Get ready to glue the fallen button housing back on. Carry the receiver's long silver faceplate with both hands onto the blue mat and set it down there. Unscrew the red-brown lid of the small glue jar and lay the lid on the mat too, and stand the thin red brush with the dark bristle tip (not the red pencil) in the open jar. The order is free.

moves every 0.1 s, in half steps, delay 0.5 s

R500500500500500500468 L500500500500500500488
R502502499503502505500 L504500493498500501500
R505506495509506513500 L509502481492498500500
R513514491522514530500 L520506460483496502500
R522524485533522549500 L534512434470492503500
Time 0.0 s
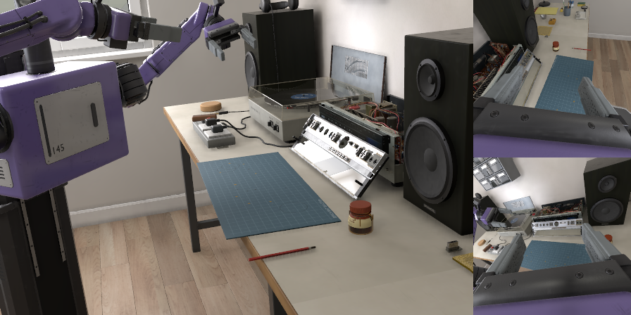C518 R465522539578523559556516419094e363529450 L501549652544541420410521462094e411577690

R532534479548532567500 L549516407460490505500e511544490
R540542472557542581500 L561520383452486505500e515552487
R542548469563552589500 L569524368448484504500e520552486
R542552469566560594500 L573526359448484502500e528544488
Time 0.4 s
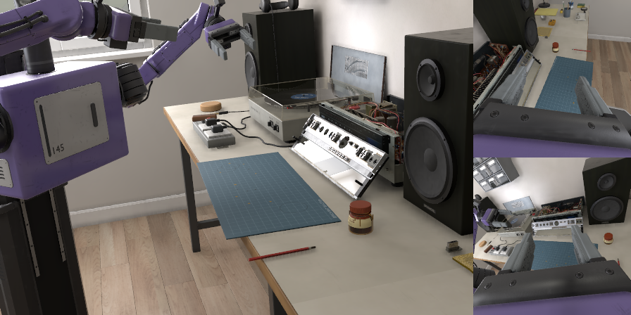C518 R465522539578524558555519419062e363528450 L502549651544540419410520461082e411577690

R542554469564566593500 L571530359450484502500e533534491
R543556467562572591500 L571532359456484502500e546520497
R543560467559578588500 L568534360460484503500
R541560467558584586500 L568536360467482502500
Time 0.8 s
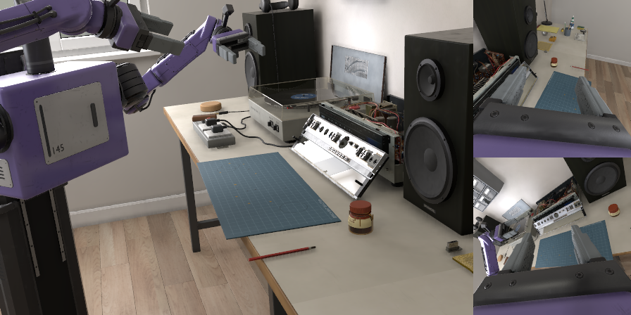C518 R470527535576537553529554421062e366526452 L509551637547525415412509453082e412582689

R539562466552590582500 L566540362473482502500
R539562466549594580500 L566544362479484501500
R537564468543598576500 L564548363487484503500
R537564468540600571500 L563552365493486502500
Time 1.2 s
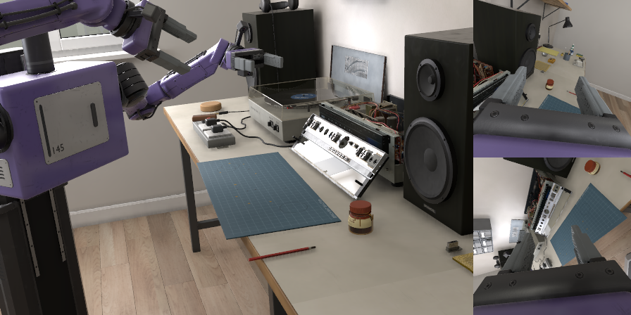C518 R477535531570557544471578444062e371520456 L520556616554504416416495446082e417588688

R534566469533604568500 L560558362499486504500
R534566469528606562500 L558562360504488507500
R534566469523608559500 L559568358512488509500
R534566469518610556500 L558572360522488511500
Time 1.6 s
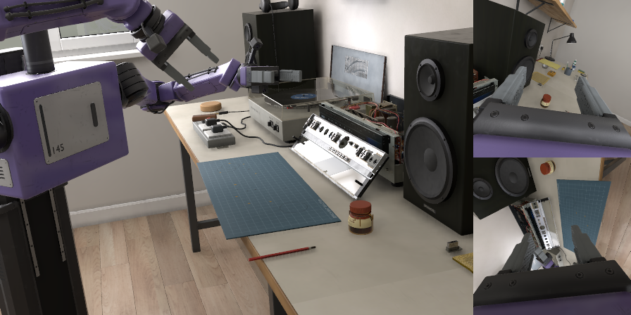C518 R483545526558575533424564491062e379514463 L530561595561493421421486441082e430583689

R532564471513608550500 L556576361532488514500
R527560472508602545500 L552578362539490516500
R522550478504586534500e556506565 L546576369545492519500
R514538483502566525500 L539572380547496517500
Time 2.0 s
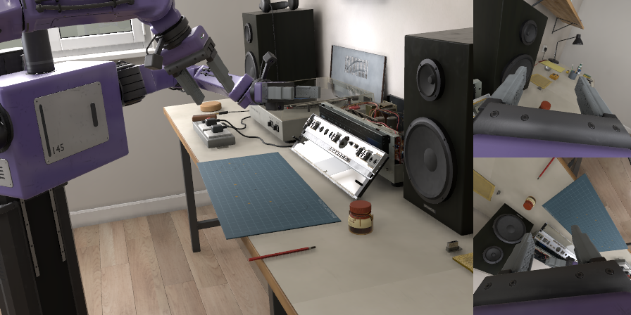C518 R488555521543588520416531545062e388510472 L539569575566493425425484436082e453566687

R509524490500542516500 L530560402543498517500
L522544427534498512500
L513528454522498509500
L508514475513498505500
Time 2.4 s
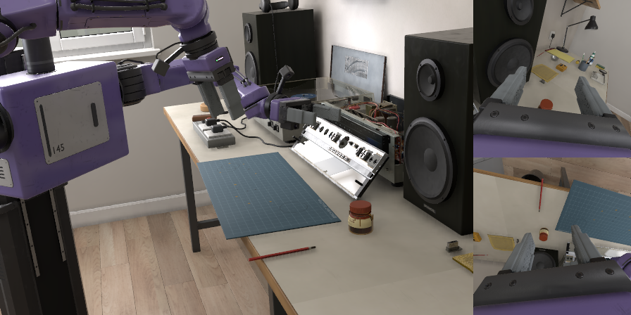C518 R493565516525597508448507585062e399509483 L548580554570509429430489430082e475561672

R500500500
hold
L500500500
hold
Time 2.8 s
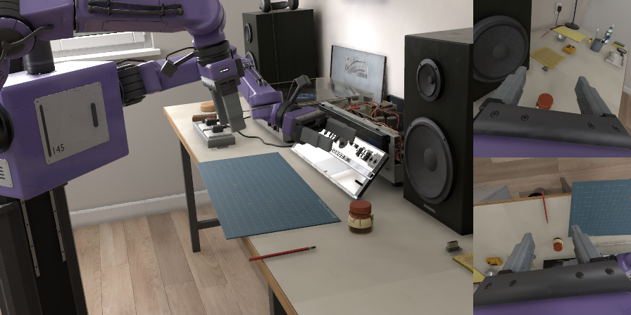C518 R495569515517598503469502595062e404510489 L553589540570529434432498427082e487555655

R500500500
R500504500 L500504500
R500514500e500512500 L500514500e500514500
R500528500e498528500 L500528500e500528500
R500544500e498544500 L500544500e500544500
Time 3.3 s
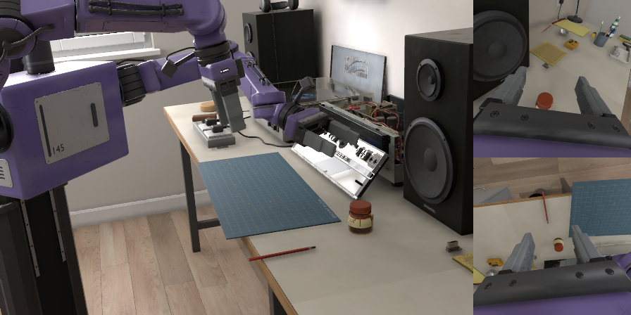C518 R495569515517599503470502595062e405510490 L554590538569532436432500427082e489553650

R500560500e500554498 L500560500e500556500
R500566500e500558498 L500568500e500562498
R500566500e500558498 L500566500e500562500
R500560500e500558500 L500558500e500558500
R500558500e498558500 L498556500e500558500
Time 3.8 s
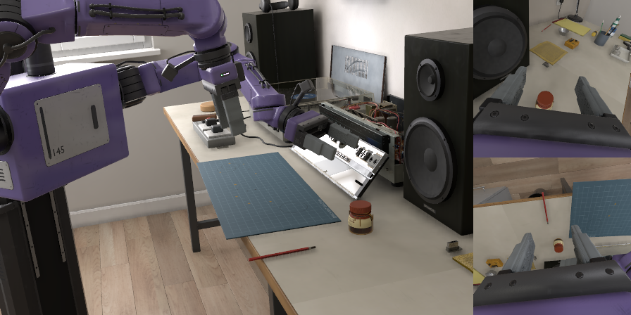C518 R495571515517598503470502595062e405512490 L554593538569532436432500427082e489554650

R498556500e498558500 L498556500e500558500
R500558500e498558500 L500558500e500558500
R500558500e498558500 L500558500e500558500
R500558500e500558500 L500558500e500558500
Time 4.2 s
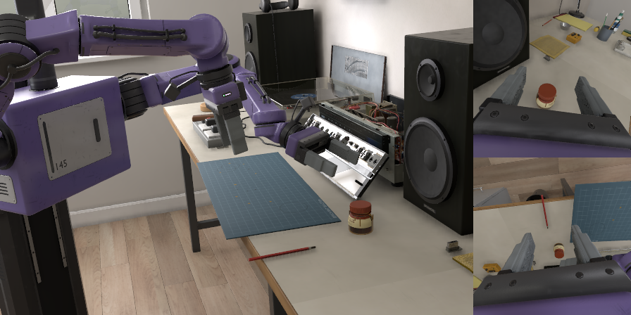C518 R495581515517598503470502595062e405520489 L554602538569532436432500427082e489563650

R500558500e498558500 L500558500e500558500
R500556500e498558500 L500558500e500558500
R500556500e498558500 L500556500e500558500
R500556500e498558500 L500556500e500556500
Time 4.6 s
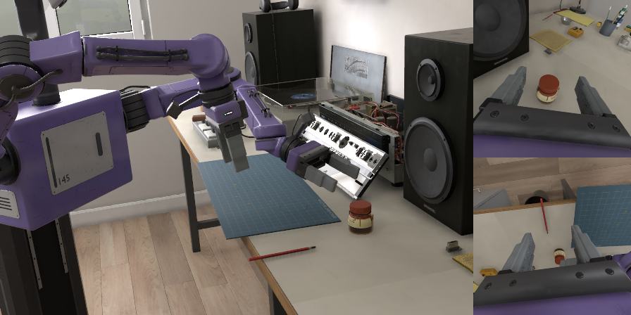C518 R495590515517598503470502595062e405529489 L554611538569532436432500427082e489572650

R500550500e498556501 L500550500e500554502
R498538500e497548503 L500538500e498544501
hold
hold
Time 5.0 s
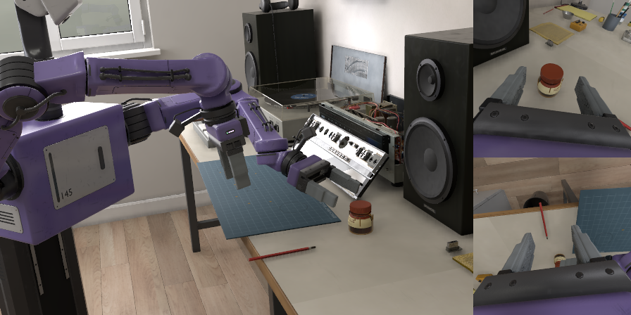C518 R495598515517598503470502595062e405538489 L554620538569532436432500427082e489580650

L498502500
R500502500
hold
hold
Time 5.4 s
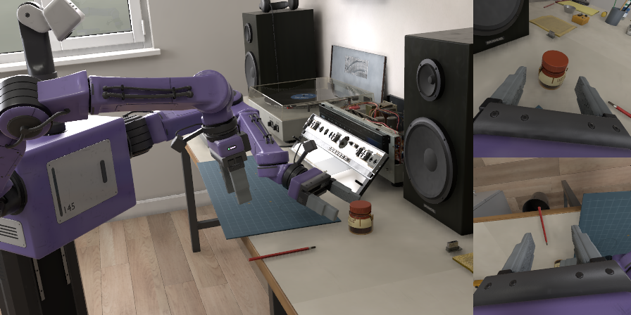C518 R495606515517599503470502595062e405546490 L554627538569532436432500427082e489589650

hold
L503504497
L508508492
L518514484
L524520477
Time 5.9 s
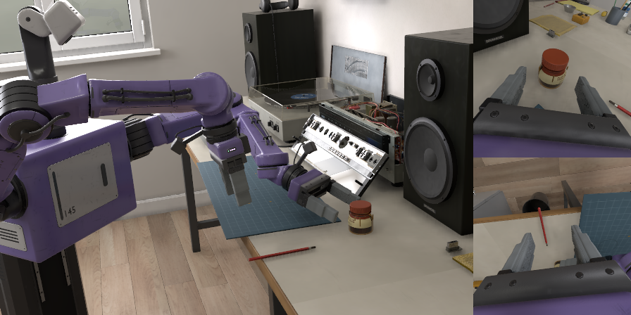C518 R495606515517599503470502595062e405548490 L554628538569532436432500427082e489590650

L530522470500502500500
L532524469
L532522469
L529520474
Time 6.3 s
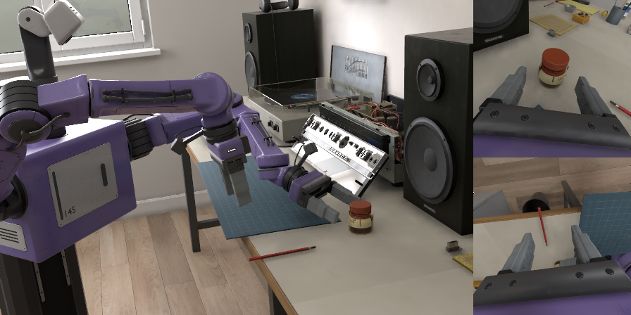C518 R495606515517598503470502595062e405548490 L554628537569532436432500427082e489590650

L521514480
L515510487
L508504492
hold
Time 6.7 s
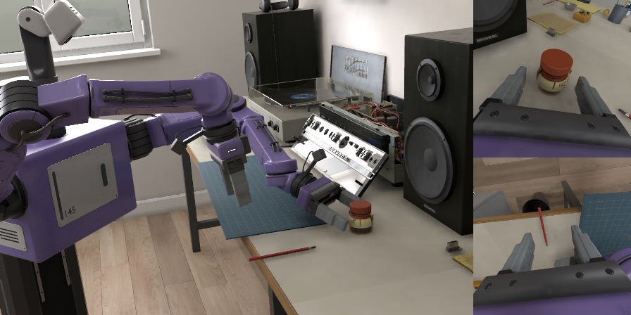C518 R495606515517598503470502595062e405548490 L559632533569532435432500427082e491591645

hold
L502504499500500500460
L502504499500500500460
R500500500 L502502500500500500460
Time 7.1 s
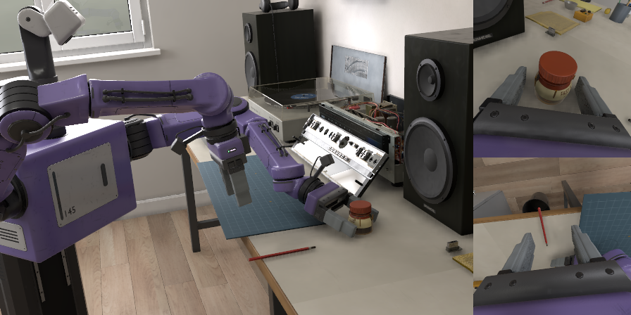C518 R495606515517598503470502595062e405548490 L562634530569533435431500427082e493593640

L502502500500500500460
L500502500498500500490
L500502500498500500490
L500502500498500500490
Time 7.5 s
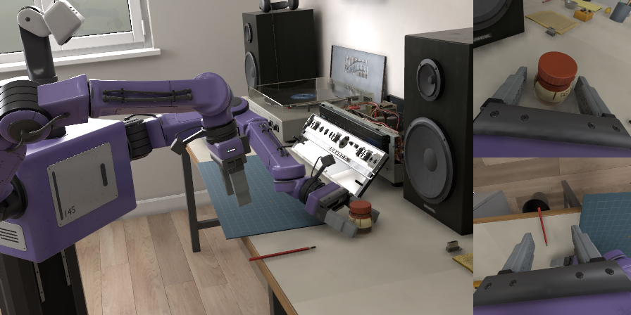C518 R495606515517598503470502595062e405548490 L562634529569533435431500427064e493592639

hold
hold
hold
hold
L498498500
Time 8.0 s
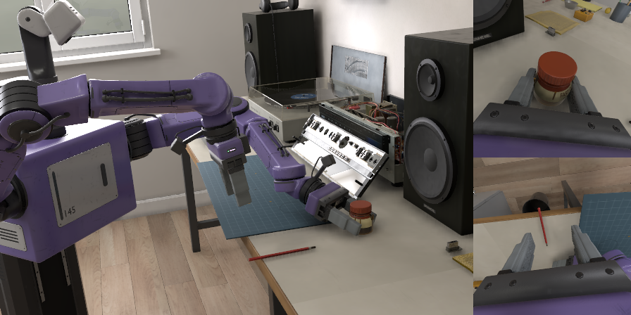C518 R494606515517598503470502595062e405548490 L562634529569533435431500427053e493592639

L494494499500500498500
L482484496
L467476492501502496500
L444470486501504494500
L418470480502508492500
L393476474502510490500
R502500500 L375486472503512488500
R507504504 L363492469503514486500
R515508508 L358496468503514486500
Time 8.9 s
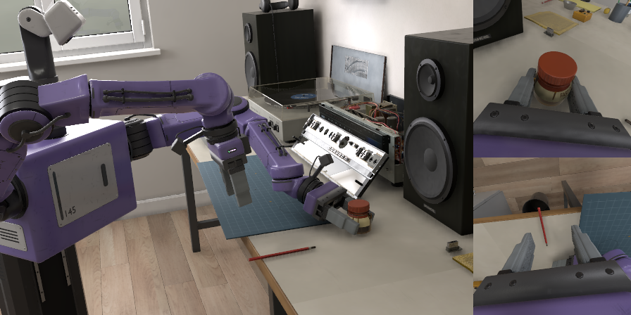C518 R495606515517599503470502595062e405548490 L561633529569533435431500427053e493592640

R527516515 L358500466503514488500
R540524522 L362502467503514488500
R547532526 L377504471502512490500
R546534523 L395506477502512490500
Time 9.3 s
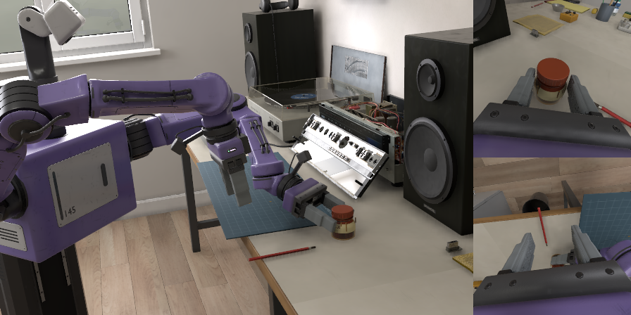C518 R495606515517599503470502595062e405548490 L549629526568531433429504430055e492590642

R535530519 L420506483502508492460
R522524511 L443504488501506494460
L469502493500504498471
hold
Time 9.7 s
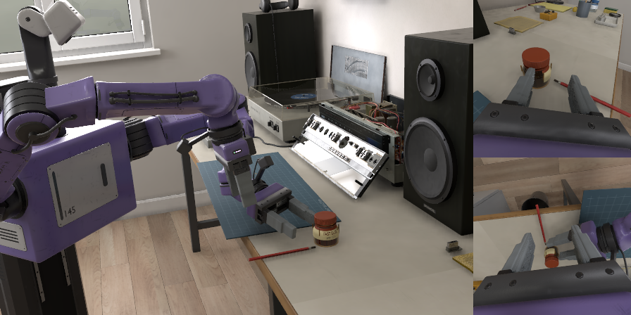C518 R497608516517599503470502595062e408550492 L528628522565527429425510435056e492590641

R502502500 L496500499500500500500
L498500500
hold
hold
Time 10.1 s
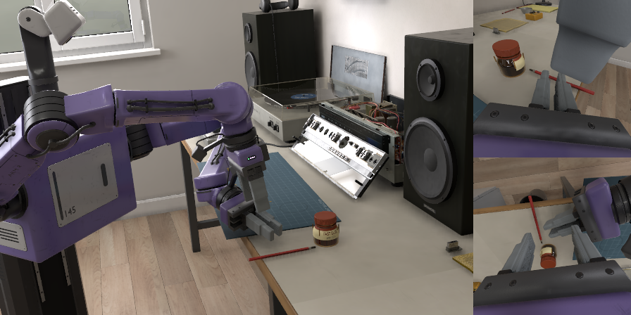C518 R504613520517599503470502595062e414555496 L512629518562525426422515440000e493589637

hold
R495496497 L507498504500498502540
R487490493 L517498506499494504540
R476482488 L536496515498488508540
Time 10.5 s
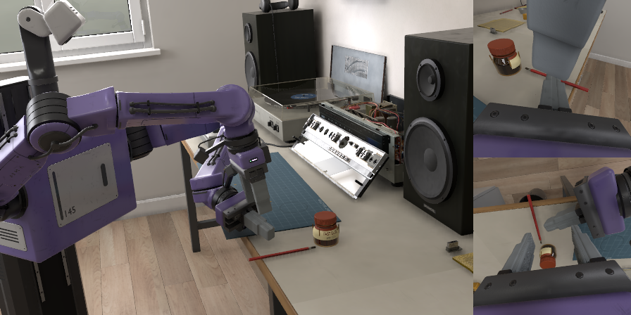C518 R505614520517599503470502595062e414555496 L510629518562525425421515440000e493589636

R465474483 L553496521497484512540
R458470480 L571494529494478515540
R454466477 L584492535494474517516
R460472480 L586492537494474517500
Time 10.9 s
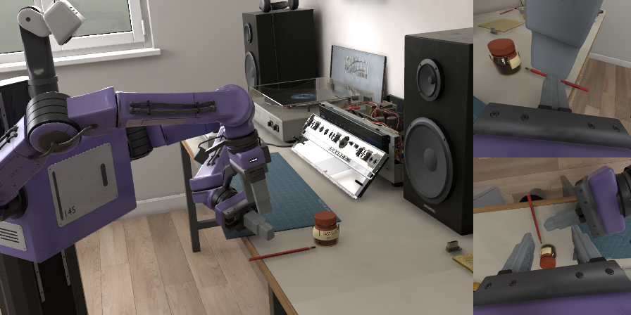C518 R504614520517599503470502595062e414555496 L510629518562525425421515440000e493589636

R469478484 L580492534494476517500
R481486491 L563494528497480514500
L547496519498484510500
L526498512
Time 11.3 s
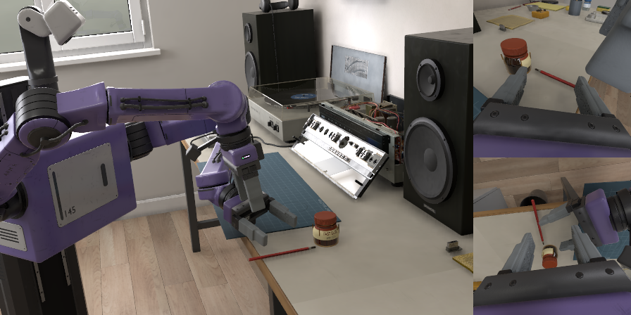C518 R500611517517598503470503595062e410552493 L516629520566527430425510434080e493589638

L513498505
hold
hold
hold
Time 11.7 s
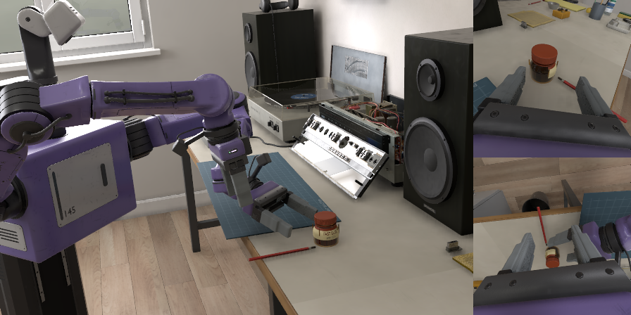C518 R495607515517598503470502595062e405548490 L529628525572531438434502425084e492589641

L505502497
L510506492
L518512484
L528518478
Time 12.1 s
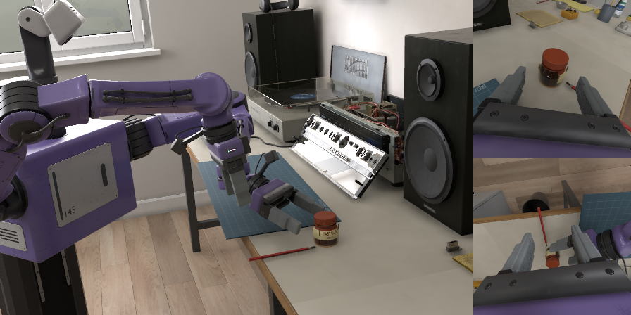C518 R495606515517598503470502595062e405548490 L532627527573533440437500422084e492588641

L536522472
L538524468
L536522470
L531518474
L523514483
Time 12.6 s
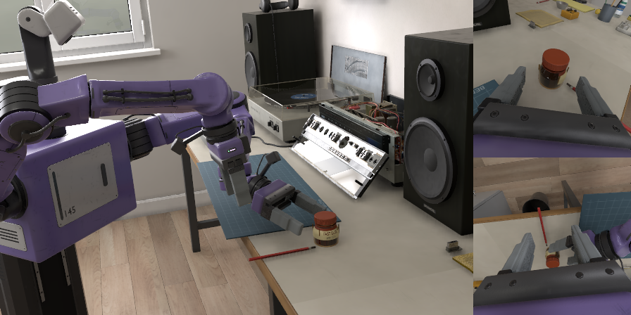C518 R495606515517598503470502595062e405548490 L533628526573533440437500422084e492588640

L515508487
hold
hold
hold
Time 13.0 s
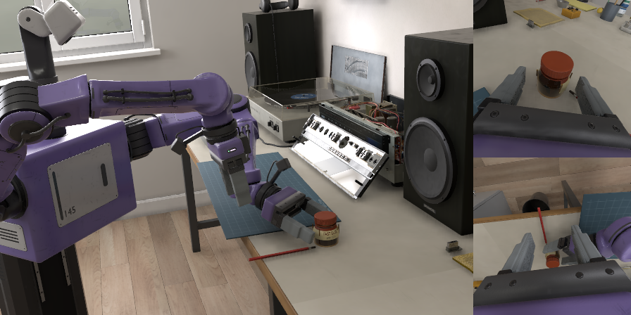C518 R495606515517598503470502595062e405548490 L539631521573533440437500422084e494590634

L500500500500500500460
L500500500500500500460
L500500500500500500460
L500500500500500500490
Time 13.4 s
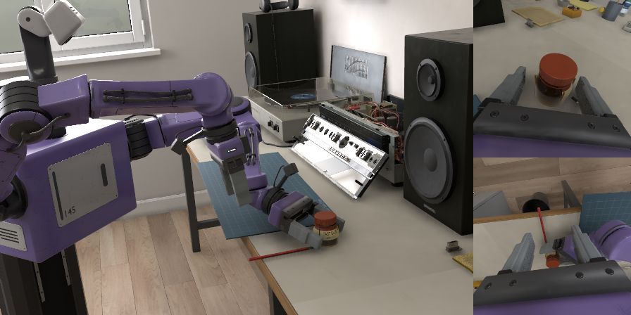C518 R495606515517598503470502595062e405548490 L542633519573533440437500422084e494591632

L500500500500500500490
L500500500500500500490
hold
hold
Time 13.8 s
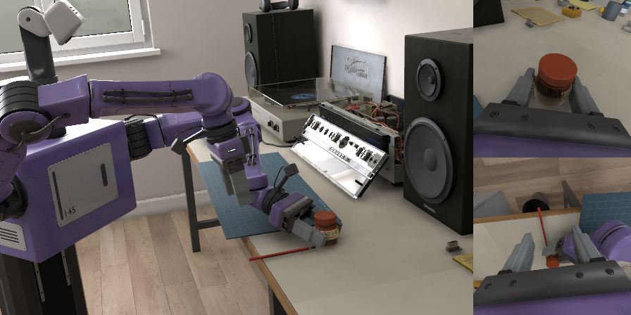C518 R495606515517598503470502595062e405548490 L542633519573533440437500422053e494591631

hold
hold
L498496500
L492492500
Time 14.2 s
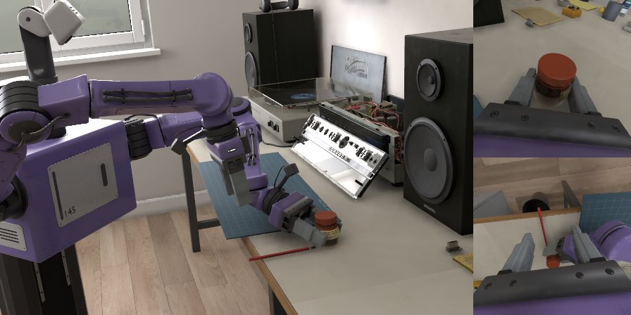C518 R495606515517598503470502595062e405548490 L542633519573533440437500422053e494591632

L478484499500502498500
L462478497501506496500
L437478497502512492500
R500500500 L417480496503518488500
R505504503 L398486496504522484500
R515508508 L386490495505526481500
R527516515 L386494493507526481500
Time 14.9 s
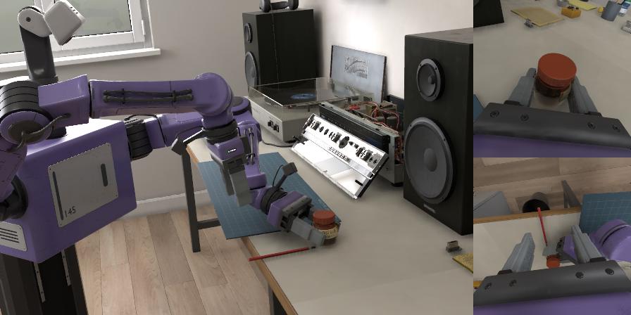C518 R495606515517599503470502595062e405548490 L540632519573533440437500423053e494591632

R540524522 L394498495506524483500
R546530523 L417500496505518487500
R546532523 L439500498502514490500
R535530519 L464500497
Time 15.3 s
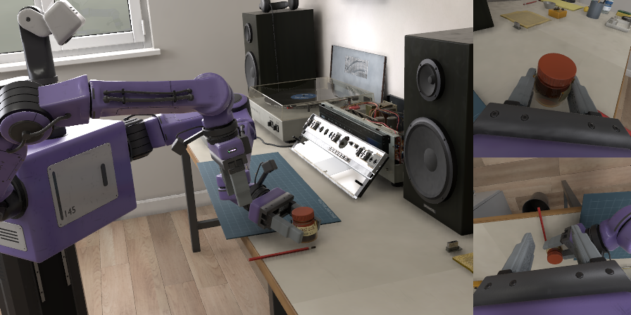C518 R495607515517598503470502595062e405548490 L528630518570529434430506429053e494589634

R524524512
L492500500
hold
hold
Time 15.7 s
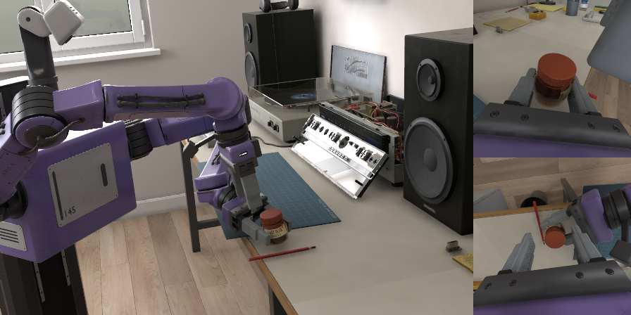C518 R501610518517599503470502595062e410552493 L513629518564526427423514438053e493588636

hold
R500506502
R501512502
R503522503
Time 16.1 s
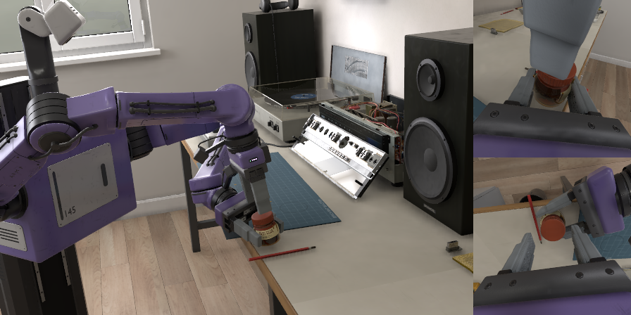C518 R505614520517599503470502595062e414555496 L509629517562525426422515440053e493588635

R505530503
R505534503
R506534501
R506528501
R504520501
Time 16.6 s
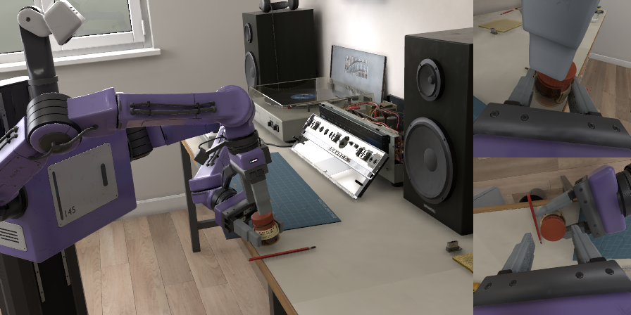C518 R505614520517599503470502595062e414556496 L509629517562525426422515440053e493588636

hold
hold
hold
R500500500500500500460
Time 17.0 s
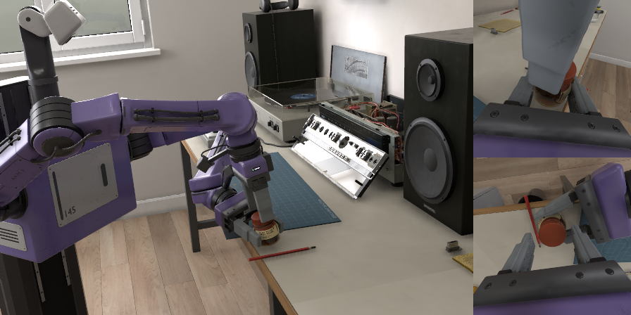C518 R505618520517599503470502595062e416558496 L509629517562525426422515440053e493588636

R500500500500500500460
R500500500500500500460
R500500500500500500490
R498500500500500500490
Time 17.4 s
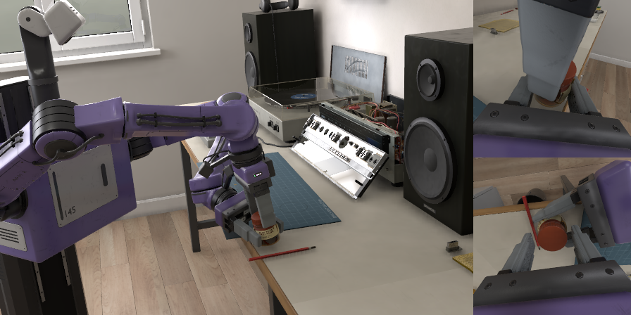C518 R506622520517599503470502595062e416559496 L510629517562525426422515440053e493588636

R498500500500500500490
hold
hold
L500498500
hold
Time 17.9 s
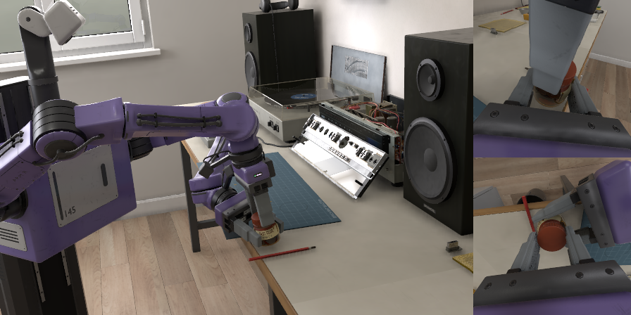C518 R506622520517599503470502595044e417559496 L509629517562525426422515440053e493588636

hold
R500500500498484500500
R500500500494466499500
R500500500490440498500
R499500498484414496500
R498500500481388495500
R498500500476368496500
R498500500474356496500
R500498500474352496500
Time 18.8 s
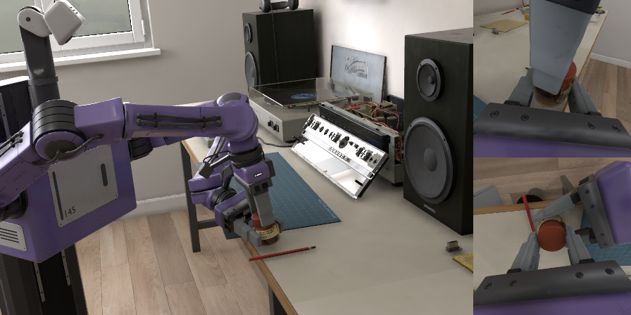C518 R506622520517598503466503594044e417559495 L510629518564524427423515438053e494588635

R500498498475350494500e501504494
R500498498475350494500
R500498498475348494500
R500498500475348494500
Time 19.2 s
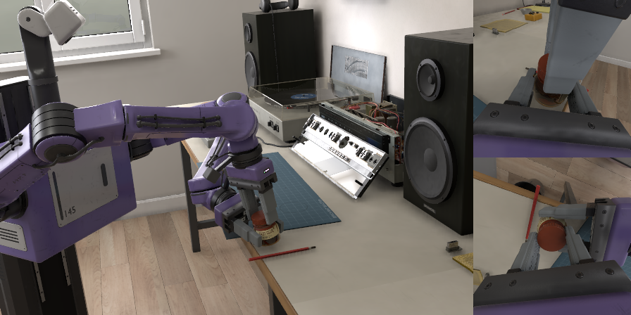C518 R506622520517598503426511566044e417560494 L510629517563525426422516439053e493588635

R500500500474348496500
R500500500474350496500
R500498498475350494500
R500498498475350494500
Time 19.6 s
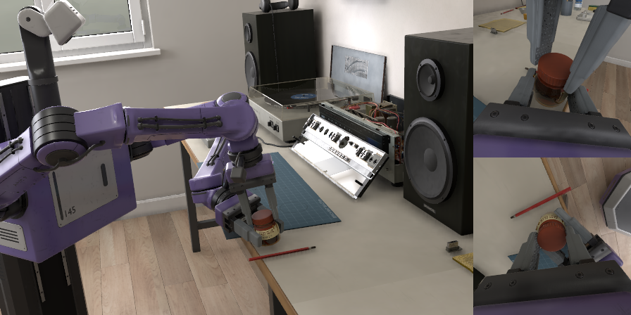C518 R506621520517598503401517503044e417561493 L510629517562525426422515440053e493588635

R500498498475350494500
R500500500475348494500
R500500500473348493500
R500500500473348493500
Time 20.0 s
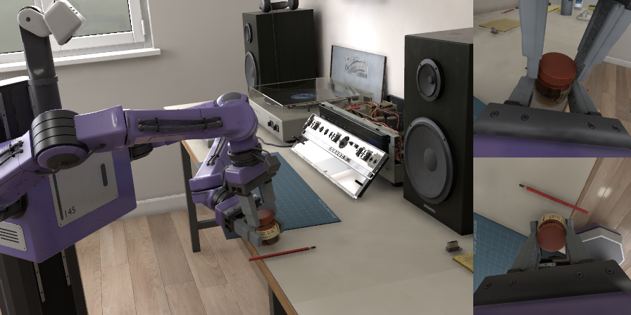C518 R506621520517599503430514431044e417562491 L510629517562525426422515439053e493588636

R500498500474350496500e502502500
R500498500474350496500
R500498500474350496500
R500500502475348494500
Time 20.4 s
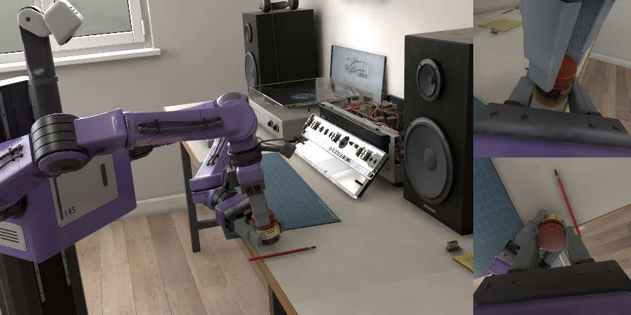C518 R506621520517598503509502400044e418564490 L510629517562525426422515439053e493588636

R500500502475348494500
R500498500475348494500
R500498500474350496500
R500496502474352496500
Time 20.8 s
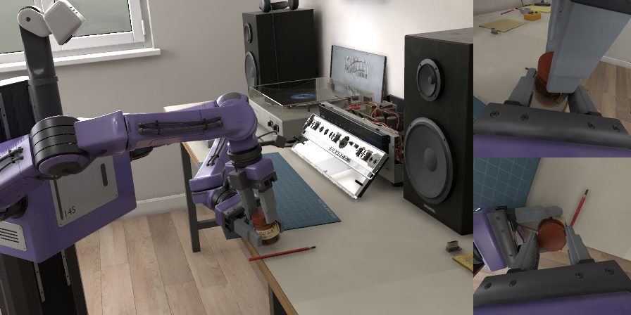C518 R506621520517598503570490430044e418564489 L510629517562525426422515439053e493588636

R500494502477366494500
R498492501481386495500
R498492500486424497500
R498494500492456498500
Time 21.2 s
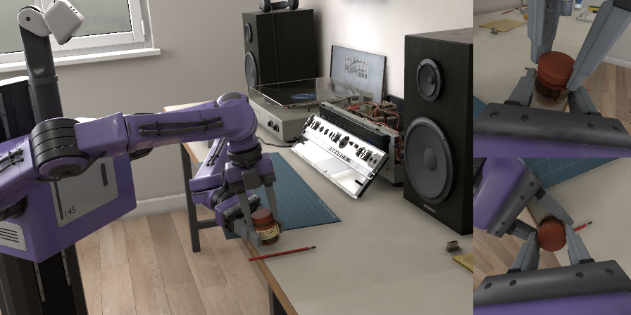C518 R506621520517598503598483512044e418565488 L510629517562525426422515440053e493588636

hold
hold
R500500500
hold
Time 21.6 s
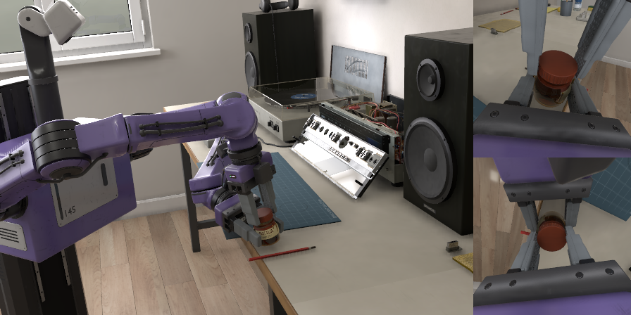C518 R506620520517598503565486575044e418566488 L509629517562524426422515440053e493588636

hold
R500496500
R498490500
R496480501500504502500
